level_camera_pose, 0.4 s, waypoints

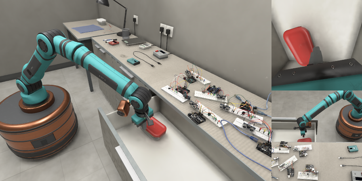R 43 667 599, 11 99 10, -77 15 -62, 0. Camera 756, 0 57 82, 100 0 0
R511667400511599510423515438000

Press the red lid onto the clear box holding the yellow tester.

R511670400512599511423516438000
